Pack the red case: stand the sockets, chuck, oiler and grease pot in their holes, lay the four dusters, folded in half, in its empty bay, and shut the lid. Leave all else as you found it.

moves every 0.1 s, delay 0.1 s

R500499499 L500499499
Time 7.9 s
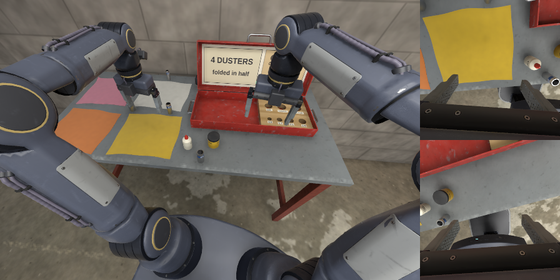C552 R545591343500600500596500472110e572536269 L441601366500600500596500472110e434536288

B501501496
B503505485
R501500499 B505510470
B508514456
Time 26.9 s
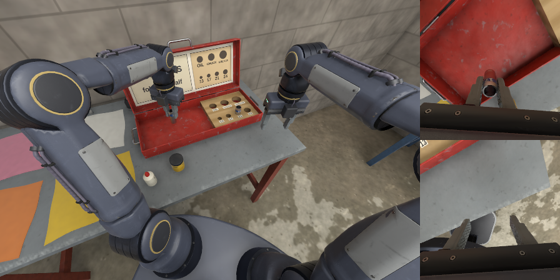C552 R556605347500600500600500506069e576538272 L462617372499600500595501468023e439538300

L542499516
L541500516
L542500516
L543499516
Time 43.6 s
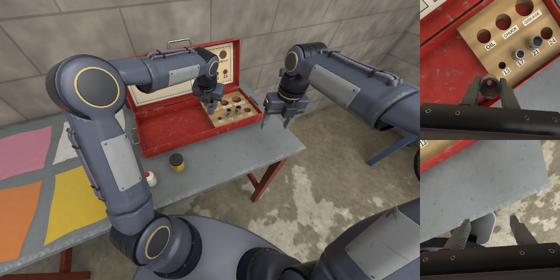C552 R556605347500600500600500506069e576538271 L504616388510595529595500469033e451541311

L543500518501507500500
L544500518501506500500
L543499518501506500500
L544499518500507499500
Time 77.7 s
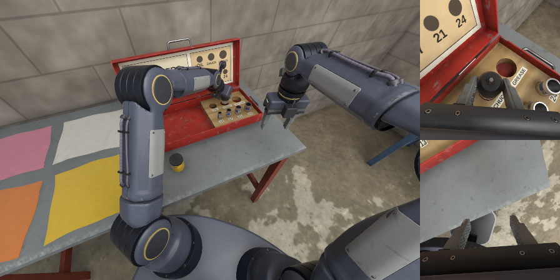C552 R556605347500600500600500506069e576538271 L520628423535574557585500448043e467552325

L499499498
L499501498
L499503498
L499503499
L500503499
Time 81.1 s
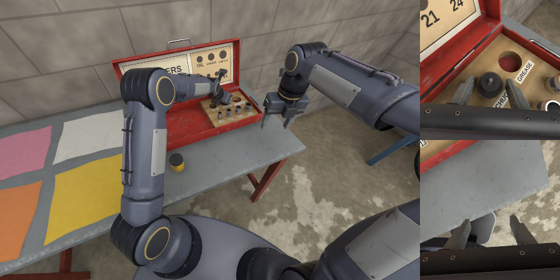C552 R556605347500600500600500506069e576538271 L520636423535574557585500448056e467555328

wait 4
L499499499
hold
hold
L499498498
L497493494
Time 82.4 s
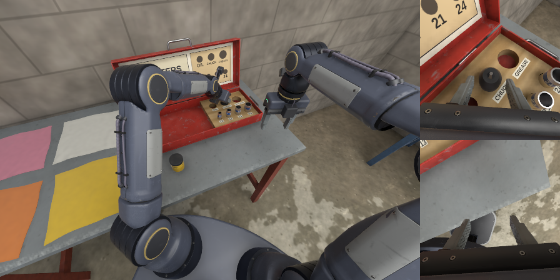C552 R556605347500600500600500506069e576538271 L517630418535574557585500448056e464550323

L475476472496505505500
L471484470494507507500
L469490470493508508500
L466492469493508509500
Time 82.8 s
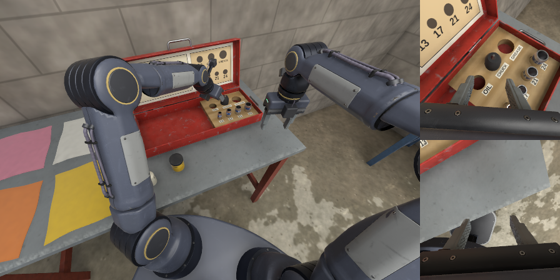C552 R556605347500600500600500506069e576538271 L507620406534579551581502442056e454542312

L465492467492509509500
L467492468492509508500
L467492469493508508500
L466492469493508509500
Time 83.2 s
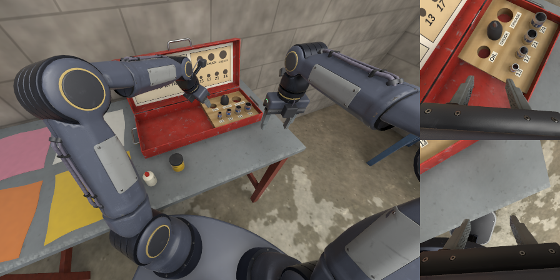C552 R556605347500600500600500506069e576538272 L492616393530588537572505431056e445538303

L465492469492509509500
L465492468492509509500
L466492469492509509500
L466492469492509509500
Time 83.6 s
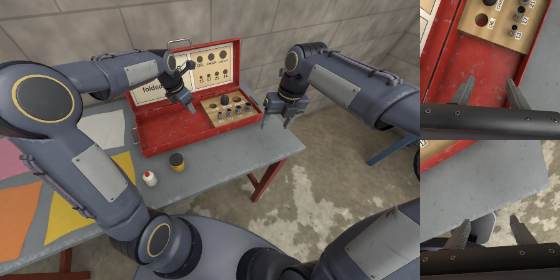C552 R556605347500600500600500506069e576538272 L477613379522594524562506422056e439536294

L464491468492509509500
L465491468493508509500
L465491469493508509500
L469492471493508508500
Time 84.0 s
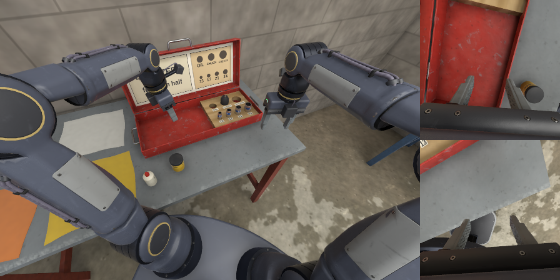C552 R556605347500600500600500506069e576538272 L464610367513598513552504415056e435535285

L472493474494507507500
L477494480495505506500
L483495485496504504500
L491497492
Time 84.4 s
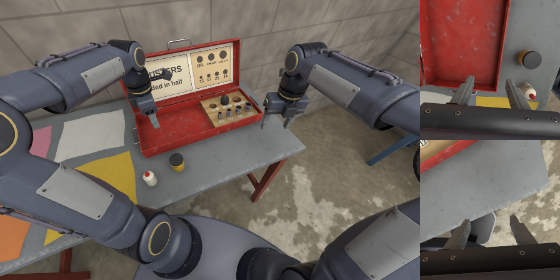C552 R556605347500600500600500506069e576538272 L450606355502600502541501409056e432534278

L497499496499501501500
hold
hold
hold
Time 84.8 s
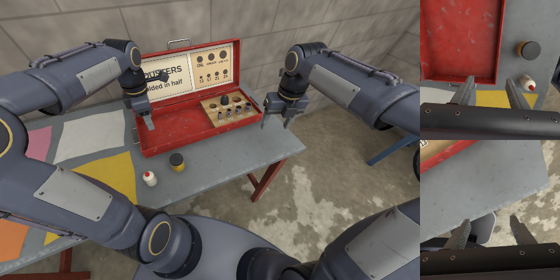C552 R556605347500600500600500506069e576538272 L447606353500600500539500408056e432534277

L501499499
hold
L502499499
hold
hold
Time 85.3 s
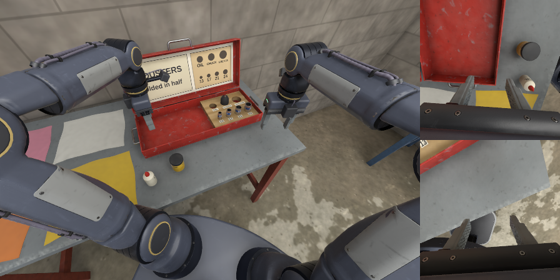C552 R556605347500600500600500506069e576538272 L448606353500600500539500408056e432534277

hold
B501498496
B505492483
B509485466
B513477451
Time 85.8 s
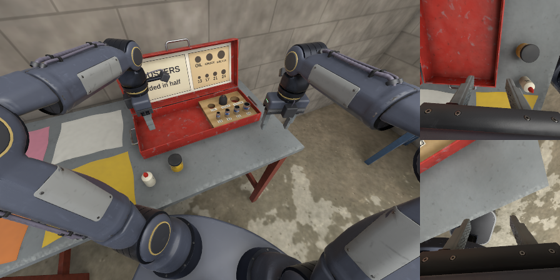C552 R556605347500600500600500506069e577538272 L448606353500600500539500408056e433534277

B516472441
B517471437
B516472439
B514476447
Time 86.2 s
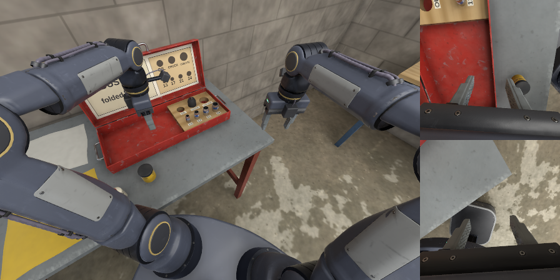C552 R556605347500600500600500505069e576538272 L448606353500600500539500408056e432534277

B511481458
B506488474
hold
hold
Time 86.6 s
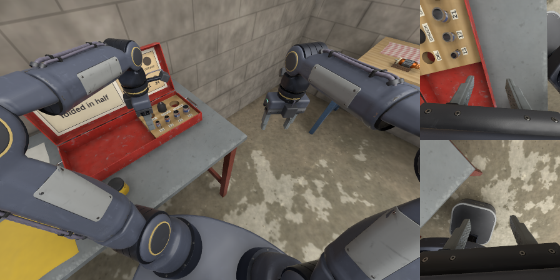C552 R556605347499600500600501506069e575538271 L448606352500600499539500408056e431534277

hold
hold
hold
hold
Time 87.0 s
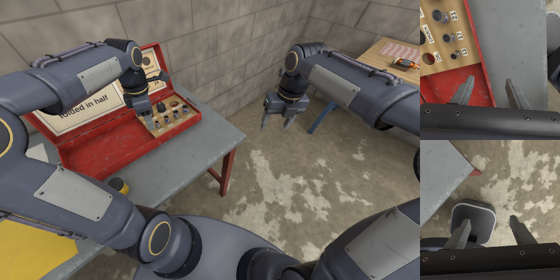C552 R556605347500600500600500506069e576538272 L448606353500600500539500408056e432534277

L500499499
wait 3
B500500504
B501501512
B502502521
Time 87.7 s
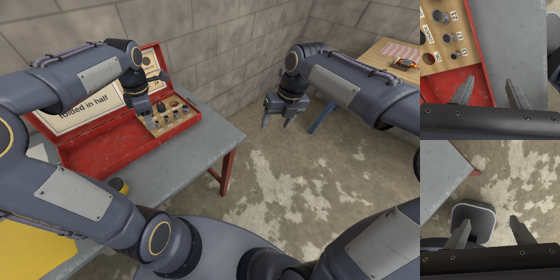C552 R556605347500600500600500506069e576538272 L448606353500600500539500408056e432534277

B503504530
B504505540
B505505548
B505505556
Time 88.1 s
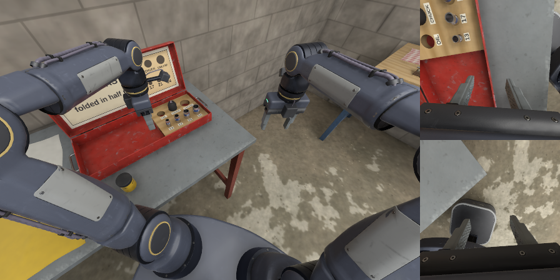C552 R556605347500600500600500506069e576538272 L448606353500600500539500408056e432534277

B505506562
B506508570
B507508573
B507508576
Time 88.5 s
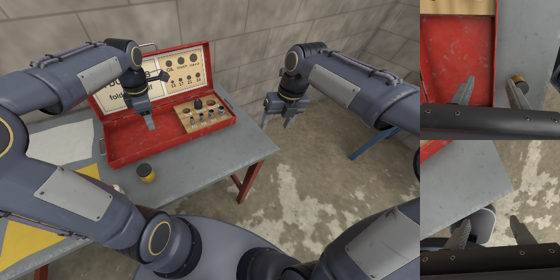C552 R556605347500600500600500506069e576538272 L448606353500600500539500408056e432534277

B507508578
B507509580
B507509579
B507508580
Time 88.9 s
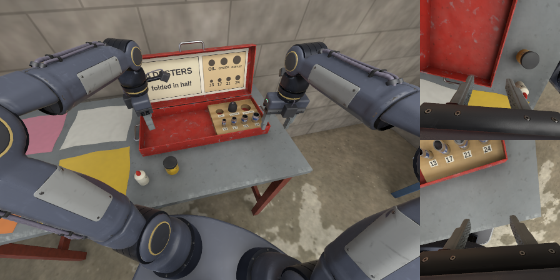C552 R556605347500600500600500506069e576538272 L448606353500600500539500408056e432534277

B507508575
B507508572
B506507568
B505506561
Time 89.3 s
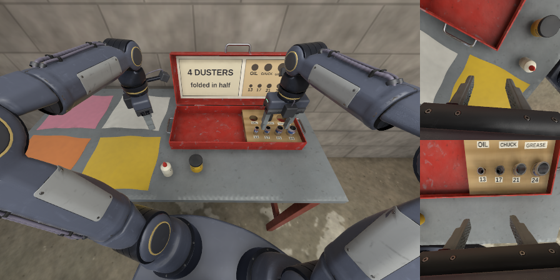C552 R556605347500600500600500506069e575538274 L448606353500600500539500408056e431534276

B505506555
B504505546
B504504539
B503503530
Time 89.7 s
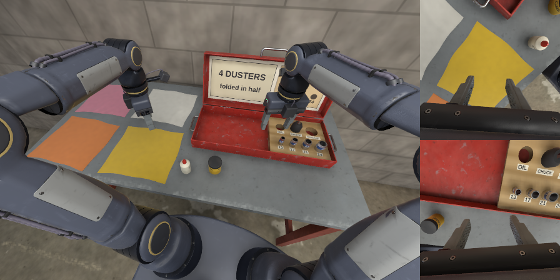C552 R556605347500600500600500506069e576538272 L448606353500600500539500408056e432534277

B502502521
B501501511
hold
hold
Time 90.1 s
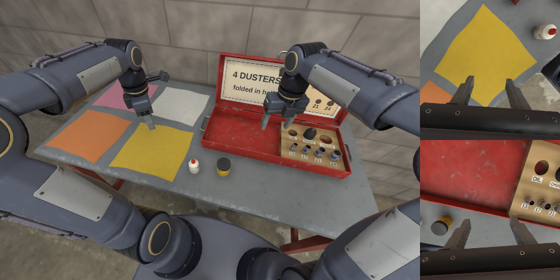C552 R556605347500600500600500506069e576538272 L448606353500600500539500408056e432534277

hold
hold
R490500497500498500500 L496500500500502500500
R479502494500496500500 L492502501500505500500
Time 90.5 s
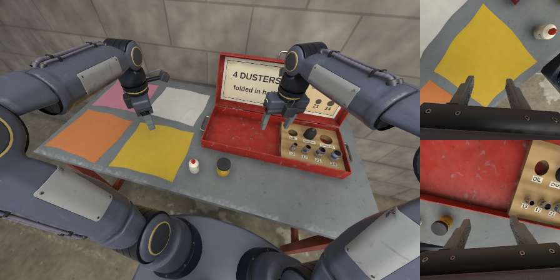C552 R556605347500600500600500506069e576538272 L448606353500600500539500408056e432534277

R468503492500494500500 L488503502500507500500
R462503490500493500497 L485503502500508500500
R458504489500492500500 L483503502500509500500
R458504489500492500500 L483504503501509500497
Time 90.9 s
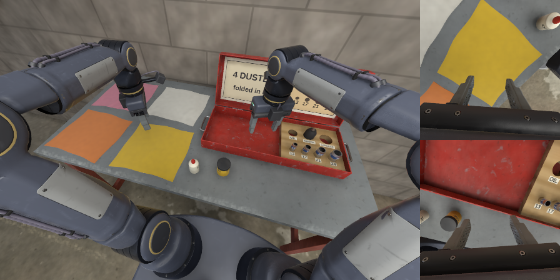C552 R544606344500600500599500514069e573538272 L443607354500600499530499405056e432534278

R458504489500492500500 L484504503501509500500
R459503490500492501497 L485503503500509500500
R458503490500492501500 L485503503500509500500
R458504489501492500500 L484503502500508501500
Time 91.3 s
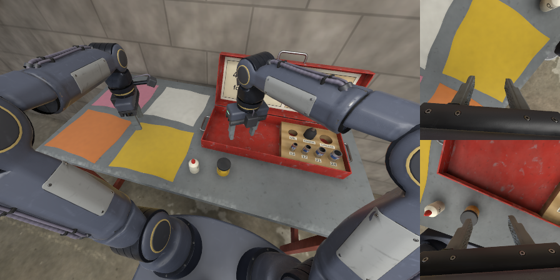C552 R525608340500600500597500526063e567538275 L436609356501600500516499401053e433534279

R459506488501491500500 L484503502501508501500
R460507489500491500497 L484503503501509500500
R460509489500492501500 L484504503500509500500
R462512488500493501500 L485504502500509500500
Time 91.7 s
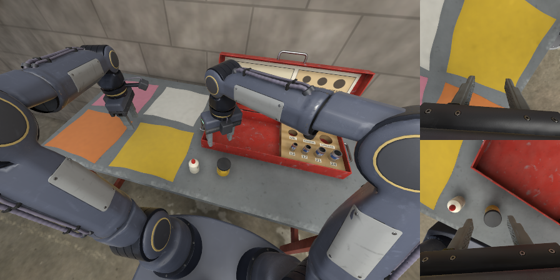C552 R507611335501600500592499538060e558539278 L428611357500600500503500400053e433535281

R465517487500494500500 L485503502500509500500
R467522487500495500500 L484503503500509500500
R474529490500496501500 L484503503500509500500
R482535492500496501500 L485503502501509501500
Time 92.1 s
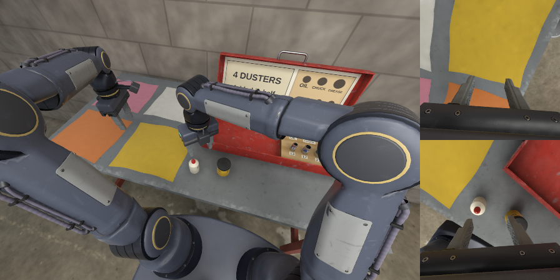C552 R491619330500600500588500547060e550541282 L422613359501600499490499401053e433535284

R492535495 L487503502501507501500
R498533498 L488502502500507500497
R500528499 L490502501500506500500
R500520499 L493501500500504500500
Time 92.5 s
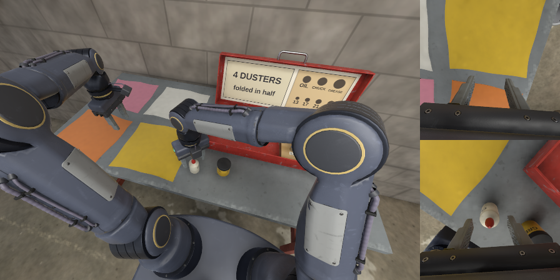C552 R486634328500600500587500550060e545544286 L415614360500600500477500403053e433536286

R501509499 L497500499500502500500
hold
R501500499
hold
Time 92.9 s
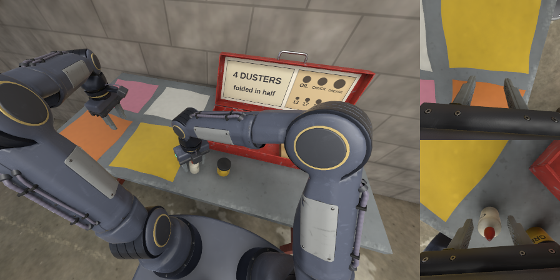C552 R486640328500600500587500550060e544546288 L413615360500600500474500404050e433536287

hold
hold
R501499499500500500497
hold
R500499499
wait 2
R501499499500500500497
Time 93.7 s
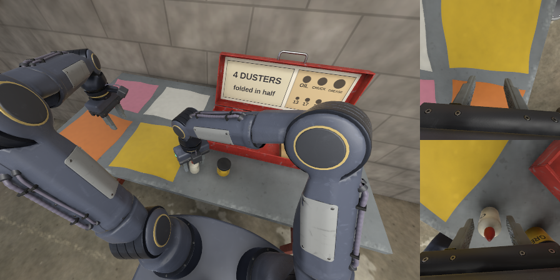C552 R486640328500600500587500550057e543546288 L413615360500600500474500404050e433536287

hold
R501499499501500500497
hold
R500499499500500500497
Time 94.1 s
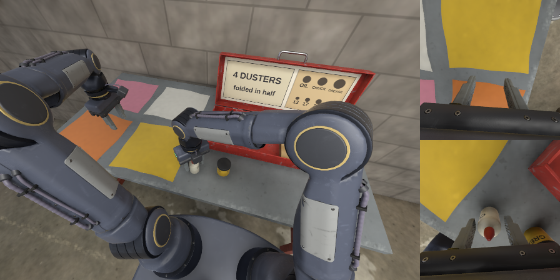C552 R486640328500600500587500550051e544546288 L413615360500600500474500404050e433536287

hold
R501500499500500500497
hold
R501499499500500500497
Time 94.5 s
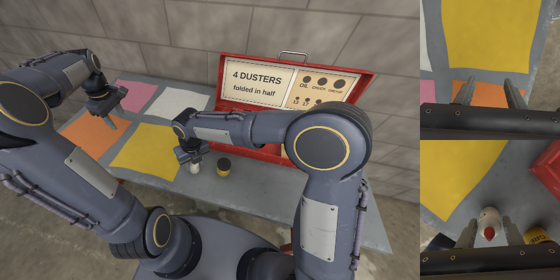C552 R486640328500600500587500550045e543546288 L413615360500600500474500404050e433536287

R500499499
R500499499500500500497
hold
R501500499500500500497
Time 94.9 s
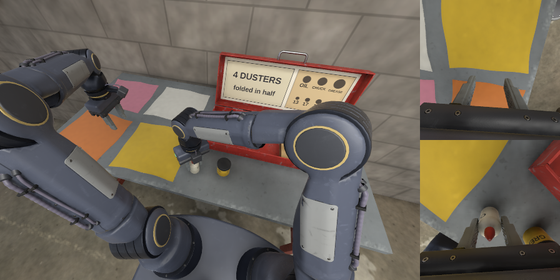C552 R486640328500600500587500550037e543546288 L413615360500600500474500404050e433536287

hold
R501500499500500500497
hold
R501500499500500500497
R501500499500500500497
R501500499500500500497
hold
R501500499501500500497
hold
R500500499500500500500
R500494499
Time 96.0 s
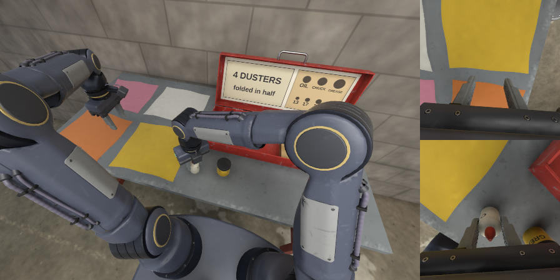C552 R486640328500600500587500550037e543546288 L413615360500600500474500404050e433536287

R501484499
R500471499
R500461498
R504456500
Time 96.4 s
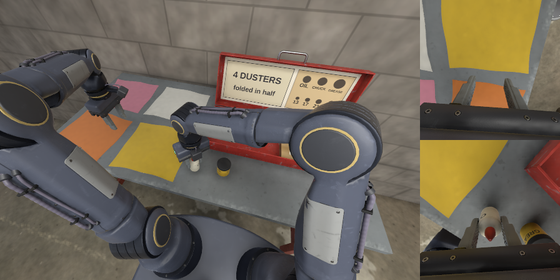C552 R486633328500600500587500550037e545544286 L413615360500600500474500404050e433536287

R512458503
R523469507
R534481511
R541492514
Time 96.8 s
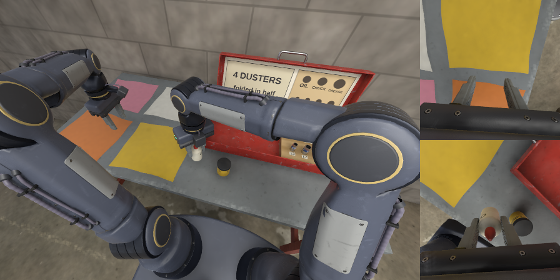C552 R491616330500600500587500550037e550540281 L413615360500600500474500404050e433536287

R542497514
R542499514 L500499499
R543499514
R543499515
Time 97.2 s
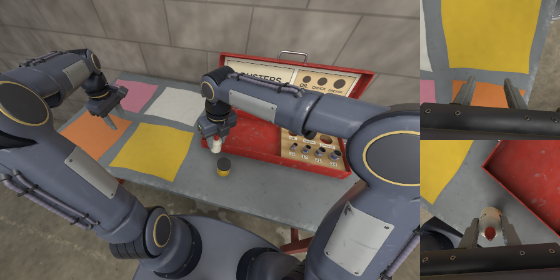C552 R508614337500600500587500550037e560539280 L413615360500600500474500404050e433536287

R542499514
R543498514
R544498515
R544499515
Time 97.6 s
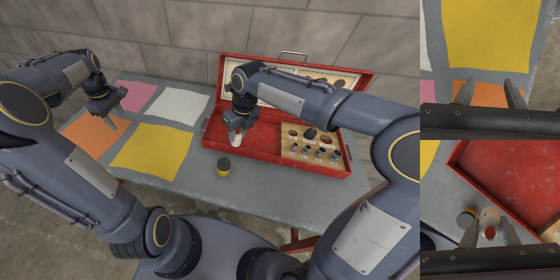C552 R527614344500600500587500550037e568540278 L413615360500600500474500404050e433536287

R542500514
R542500514
R541499514
R542500515
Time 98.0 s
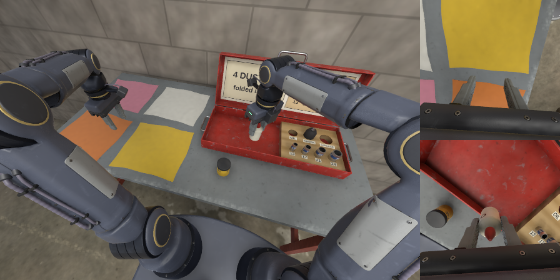C552 R545614351500600500587500550037e574541279 L413615360500600500474500404050e432536287

R542501515
R543502515
R543502515
R541503515
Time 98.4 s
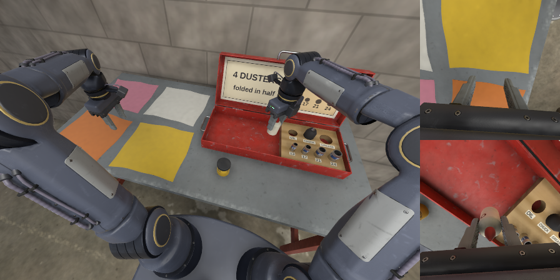C552 R564615358500600500587500550037e580544282 L413615360500600500474500404050e432536287

R542503516
R541504516
R540506515
R534512513
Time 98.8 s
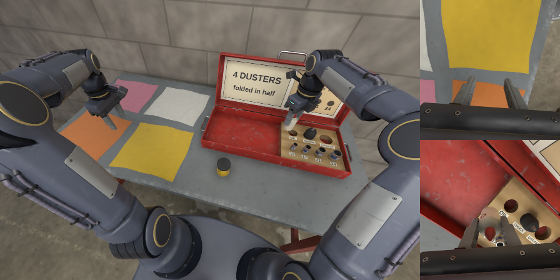C552 R580616364500600500587500550037e584550287 L413615360500600500474500404050e432536287

R523521509
R512525504
R505523500
R501516499
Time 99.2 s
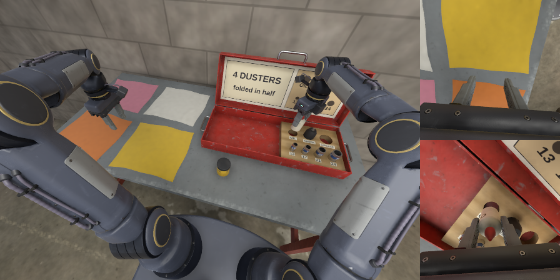C552 R593625370500600500587500550037e588556292 L413615360500600500474500404050e432536287

hold
hold
R500499499
hold
